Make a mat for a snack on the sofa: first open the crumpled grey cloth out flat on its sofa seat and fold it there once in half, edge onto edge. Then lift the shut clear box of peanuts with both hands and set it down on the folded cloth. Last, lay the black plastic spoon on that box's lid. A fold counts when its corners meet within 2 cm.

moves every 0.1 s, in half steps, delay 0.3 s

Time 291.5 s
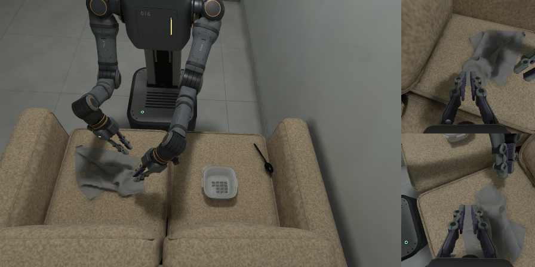C558 R447731363550584478460500408014e417721447 L463730334442579480467500595009e508696425

R501556502e501558497 L501554502e501556497
R501552502e501558496 L501552502e501556497
R501542502e502554493 L501542502e501552496
R501528502e500540494 L501528502e501538496
hold
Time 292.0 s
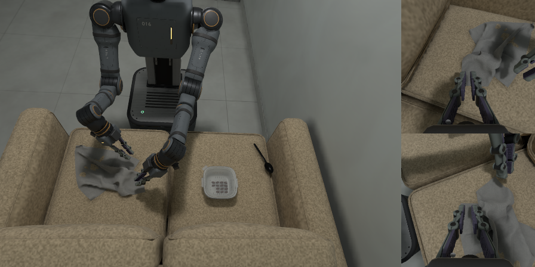C558 R447742363550584478460500408014e417732447 L463741334442579480467500595009e508707425

hold
hold
hold
R501514502 L499514503
R503528501 L499526503
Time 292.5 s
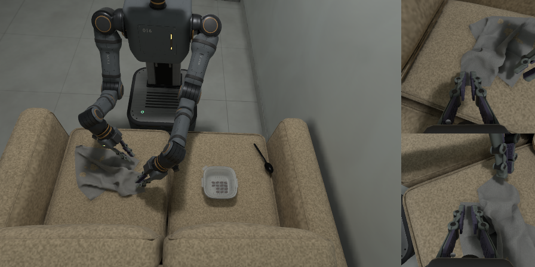C558 R447747363550584478460500408014e417739446 L463746334442579480467500595009e508714425

R503542503500502500500 L498542505
R505550502 L498548505
R503548503501502502500 L498546505
R504542505 L499540503
R502528523500500500500 L499526492
R500514542499500496500 L502514482
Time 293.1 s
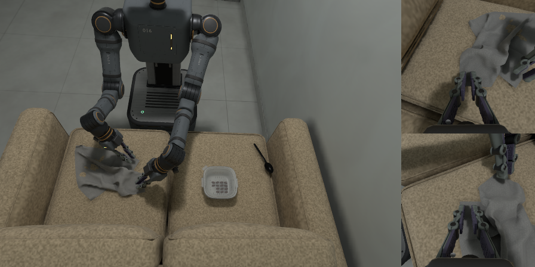C558 R447752363550584478460500409014e418741449 L462751334442579480467500595009e508715425

R498512566498500494500 L503510473
R496510584500500494500 L502508471
R497510597499500492500 L503508478
R496510601501500491500
R497510603501500491500
